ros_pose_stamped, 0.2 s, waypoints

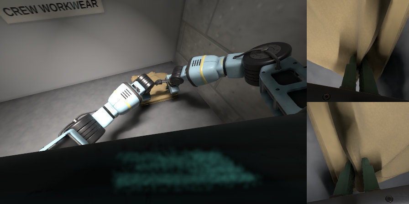R 586 -187 856, 36 7 -93, 92 16 37, 16. L 558 -16 858, 39 7 -92, -91 -15 -39, 7. Base. Head -9 54. Camera 99 -11 1422, 58 -9 -81, -15 -99 0
right_pose: {position: {x: 0.5857, y: -0.1872, z: 0.8557}, orientation: {x: 0.633, y: 0.751, z: 0.148, w: 0.118}}
right_gripper: {position: 0.0160}
left_pose: {position: {x: 0.5584, y: -0.0156, z: 0.8576}, orientation: {x: -0.748, y: 0.632, z: -0.129, w: 0.154}}
left_gripper: {position: 0.0069}
base: {forward: 0.0000, left: 0.0000, turn_left: 0.000}
head: {pan: -0.151, tilt: 0.949}

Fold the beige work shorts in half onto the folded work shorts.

right_pose: {position: {x: 0.5850, y: -0.1870, z: 0.8569}, orientation: {x: 0.635, y: 0.753, z: 0.137, w: 0.109}}
right_gripper: {position: 0.0224}
left_pose: {position: {x: 0.5521, y: -0.0154, z: 0.8509}, orientation: {x: -0.753, y: 0.636, z: -0.108, w: 0.131}}
left_gripper: {position: 0.0459}
base: {forward: -0.0001, left: 0.0002, turn_left: 0.000}
head: {pan: -0.150, tilt: 0.950}
